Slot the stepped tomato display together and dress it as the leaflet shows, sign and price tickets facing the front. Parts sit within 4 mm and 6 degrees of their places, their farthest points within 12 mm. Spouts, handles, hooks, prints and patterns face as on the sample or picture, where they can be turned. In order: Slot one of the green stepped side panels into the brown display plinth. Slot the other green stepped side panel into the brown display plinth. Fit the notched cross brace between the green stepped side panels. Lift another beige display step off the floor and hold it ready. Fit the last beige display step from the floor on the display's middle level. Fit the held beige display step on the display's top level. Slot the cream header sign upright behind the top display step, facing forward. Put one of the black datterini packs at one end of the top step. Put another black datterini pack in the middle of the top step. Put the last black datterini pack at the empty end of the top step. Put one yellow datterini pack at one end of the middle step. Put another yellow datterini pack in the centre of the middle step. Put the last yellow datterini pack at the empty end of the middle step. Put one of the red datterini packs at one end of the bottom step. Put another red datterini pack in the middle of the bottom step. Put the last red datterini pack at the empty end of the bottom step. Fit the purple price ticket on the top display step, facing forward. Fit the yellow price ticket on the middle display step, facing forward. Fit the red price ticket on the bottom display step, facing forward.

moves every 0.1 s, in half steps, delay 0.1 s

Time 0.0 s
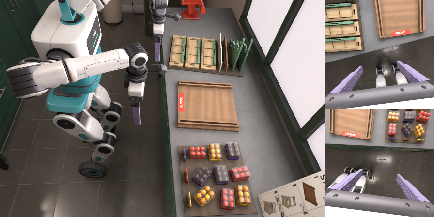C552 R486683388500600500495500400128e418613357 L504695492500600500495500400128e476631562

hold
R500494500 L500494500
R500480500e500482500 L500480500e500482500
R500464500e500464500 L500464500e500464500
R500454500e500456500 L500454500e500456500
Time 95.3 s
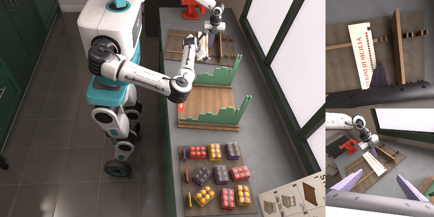C552 R565710516535564568562538431128e524663397 L589745571500600500599500488000e520650590

L494480499
L500458500
L504438500
L507434499
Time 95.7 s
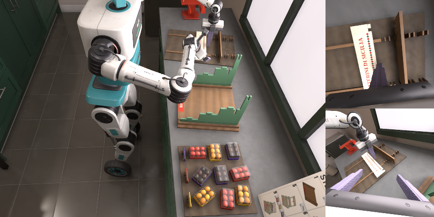C552 R565710516535564568562538431128e524663397 L587738571501600500599499488000e519646592

L505444498
L503464499
L500484500
hold
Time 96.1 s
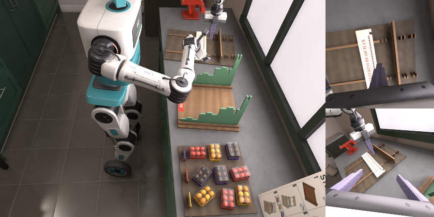C552 R565710516536564568562538431128e524663397 L588728571500600500599500488000e518643592

hold
hold
B500500504
B500500518
L501500503 B500500535
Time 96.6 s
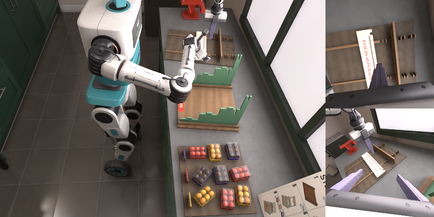C552 R564710518535564568563538432128e525663399 L587727572500600500599500489000e516643594

R500500504 L499500506 B500500550
B500500558
R499500502 L497500501 B500500560
B500500554
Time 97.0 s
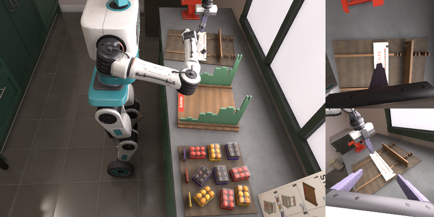C552 R557710536524564573573538443128e538663414 L571728594500600500600500505000e495643604

B500500543
L502500497 B500500527
hold
R503500497 L503500497
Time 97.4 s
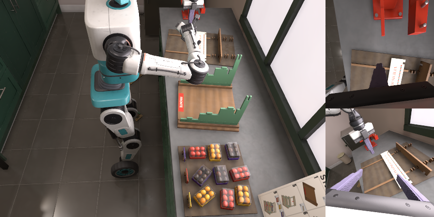C552 R549710549515564575579538451128e543663423 L556728608500600500599500516000e483643608

hold
hold
hold
R506500499498498493500 L506500492500504497500
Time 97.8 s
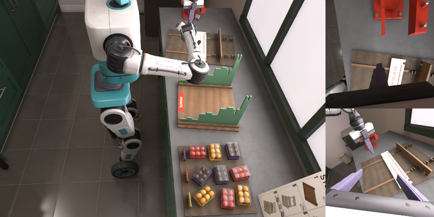C552 R550710548516564575578538451128e543663423 L557728607500600500599500516000e484643608

R514498496493496484500 L514500480498510493500
R525496495486494473500 L525502464496518489500
R534496494482492462500 L534504450496526486500
R543496492477490452500 L542504436494532482500
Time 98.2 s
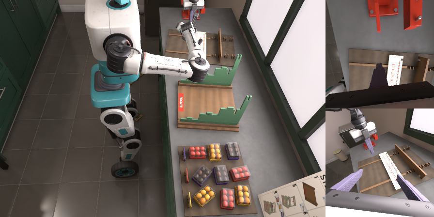C552 R554709547523567571585521452128e544659425 L561728601506600498600494506000e484644608

R547494490475490446500 L550504427494536479500
R549492491476490444500e501458527 L550504424494538476500
R549490491475488446500e499464530 L551502423494538476500
R549488491473488444500e497470529 L550502424492538478500e509506495
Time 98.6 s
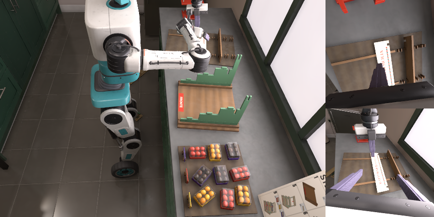C552 R564708545545565562588477460128e544650431 L572729585520597489595478479000e487646606

R549490491473490444500e497476529 L550502424492538478500
R552498491475490446500e497486526 L548506423494538476500
R556504492475488446500e496494527 L548504423494538476500
R560512490475488443500e495502525 L546506432494534479500
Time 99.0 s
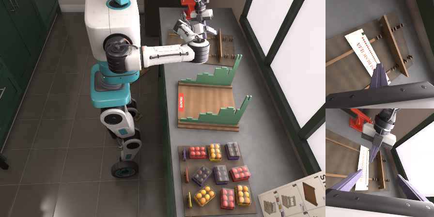C552 R576706543566552554572435476128e543647437 L583730568532592477580461454000e492650603

R562522491475488443500 L542510443493528484500
R563526493475490446500 L536518460495518488500
R562526491475490448500 L532524474498510493500
R550530492480490455500 L527530486500506497500
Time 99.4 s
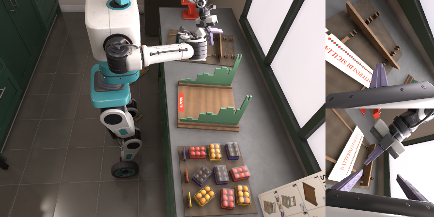C552 R588710542578534552543410495128e542650441 L591732557536587467566451443000e496654599

R541532495485492464500e492556506 L524532494
R523538498489494478500e492564494 L518530497
R513540497495498488500e489558494 L514524499
R505538497e490542500 L510514500
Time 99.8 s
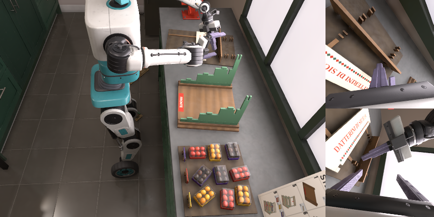C552 R597719541582518554516402509128e539665443 L596739555536587466564451441000e502660593

R500534500 L506508499
R500524500
R500514500 L502500501
hold
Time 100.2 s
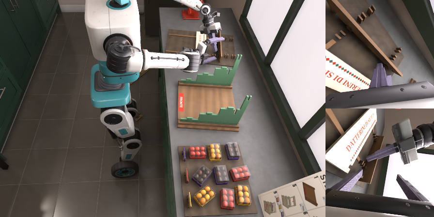C552 R598725540582517554514401509128e538669444 L598741555536587466564450441000e503661592

hold
R500500500
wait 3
L500500500
hold
hold
L500506500
L500512500
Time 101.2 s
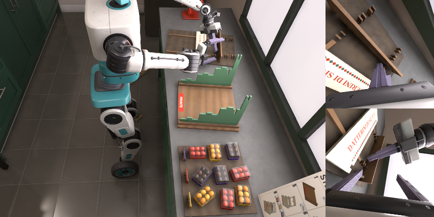C552 R598726540582517554514401509128e538669444 L598741555536587466564450441000e503661592

L500516500
R503502500 L500518500
R508502499 L500518497
R511502499 L501516498
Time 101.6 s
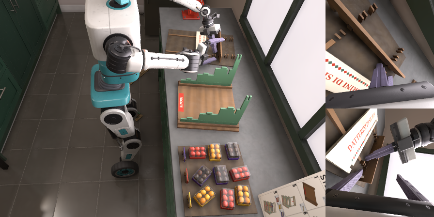C552 R598726540582517554514401509128e538670444 L598745555536587466564450441000e503663591

R515502497 L501514498
R517504498e498512496 L501518498500500500500
R517504498e498516493
R514502499e499510492
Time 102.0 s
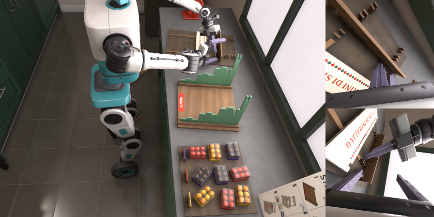C552 R601726540582517554514401509128e537672443 L598745555537586466563449442000e503663591

R511502499e500508497
R510502500
R506500499
R503496500
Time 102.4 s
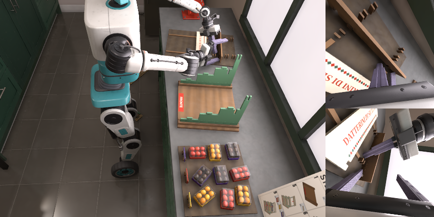C552 R603726540582517554514401509128e537672442 L598745555537586466563449442000e503663591

R503494500
R503494503
R503494503
R502492501
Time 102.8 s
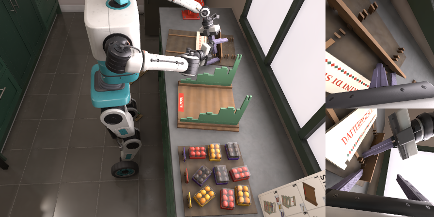C552 R603725540582518554515402509128e538672442 L598745555537586466563449442000e503663591

hold
hold
hold
hold
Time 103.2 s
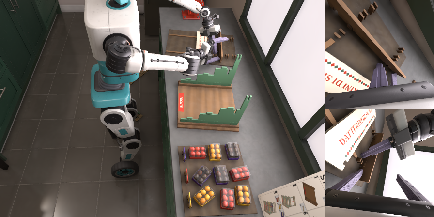C552 R603724540582517554515401509128e538671441 L598745555538586466563449442000e503663591

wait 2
R500506500
R497510500
R497512500
R499514502
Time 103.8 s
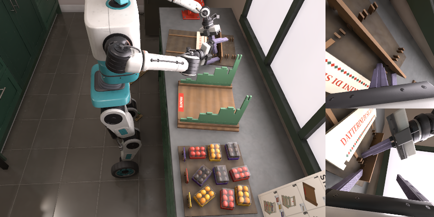C552 R603725539582517554514401509128e538672441 L598745555538586466563449442000e503663591

R500514503
R502510501
R506504499
R508502499
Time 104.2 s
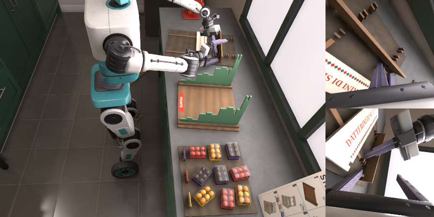C552 R603727539582517554514401509128e537673442 L598745555538586466563449442000e503663591

R510502500
R508502499
R507502501
hold
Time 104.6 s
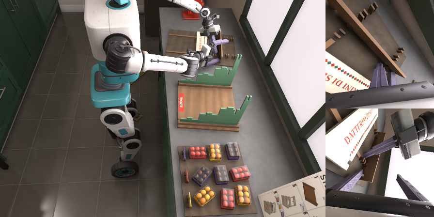C552 R604727539582517554514401509128e537673442 L598745555538586466563449442000e503663591

hold
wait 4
R503500500 L496520499
R503498500 L496524499
R503496500 L496526499
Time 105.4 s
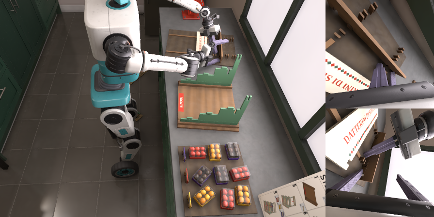C552 R604727539582517554515402509128e537673442 L598745555538586466563449442000e503663591

R503494500
R503494500498500499500 L496528499
R503494500
R504492501501500498500
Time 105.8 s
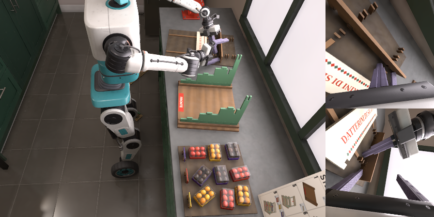C552 R604725539582517554514401509128e538672441 L598745555538586466563449442000e503663591

R504490501
R504488501 L496528499
hold
R503488503
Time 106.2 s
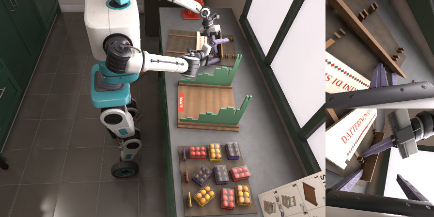C552 R604725539582517554515402509128e538672441 L599745555538586465563449442000e503663591

hold
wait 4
R502490501
R502492501
R502496501 L489528501
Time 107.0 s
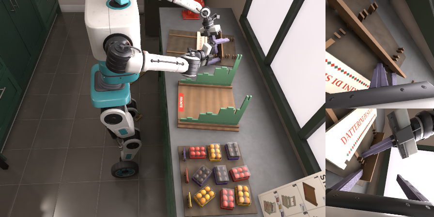C552 R604725539582518554515402509128e538672441 L599745555538586465563448442000e503663591

R502498501
R503500503 L487528500
R504500501
R504500501500500497500
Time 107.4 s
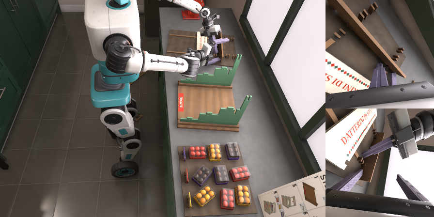C552 R605725539582517554515402509128e538672441 L599745555539585465563448442000e503663591

R506500499
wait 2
L487530500
hold
R506496499501500496500 L486534501
R504494498e502494504 L484536500
R504490498 L484538500
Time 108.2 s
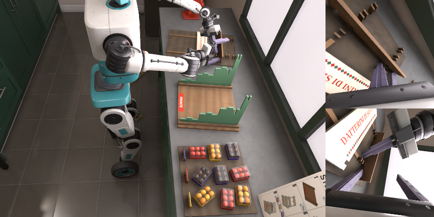C552 R605725539582517554515401509128e538672442 L599745555539585465563447442000e503664591

R504486498501500496500
R504484498
R504482498
R503482500501502493500
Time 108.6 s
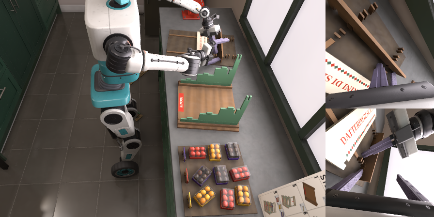C552 R605725539582517555515402508128e538671441 L599745554539585465563447442000e503664591

R504482501
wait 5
L484540500
R504482501 L483542502
R503478500 L483544502
R503476500502500491500 L483546502
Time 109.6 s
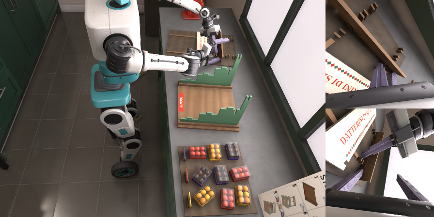C552 R605725539582517554515401508128e538671441 L599745554539585465562447443000e502664591

L483548502
R504476501
L482550500
hold
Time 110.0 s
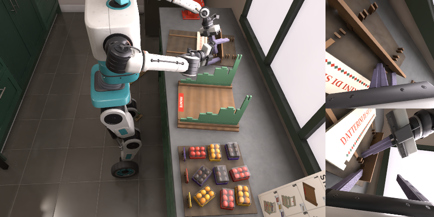C552 R604725539582516554514401508128e538672441 L599745554540585465562447443000e502664591

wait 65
R504476501
hold
hold
hold
hold
hold
hold
hold
hold
hold
hold
hold
R504476501
hold
hold
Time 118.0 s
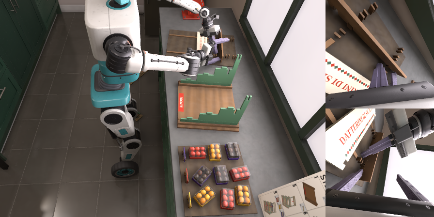C552 R604724539582516554514401508128e538671441 L599745554540585465562447443000e502664592

hold
hold
hold
hold
hold
hold
hold
hold
hold
hold
R504476501
hold
hold
hold
hold
hold
hold
hold
hold
hold
hold
hold
R504476501
hold
hold
hold
hold
hold
hold
hold
hold
hold
hold
hold
R504476501
hold
hold
hold
hold
hold
hold
hold
hold
hold
hold
hold
hold
R504476501
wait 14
R504476501
hold
hold
hold
hold
hold
hold
hold
hold
hold
hold
R504476501
hold
hold
hold
hold
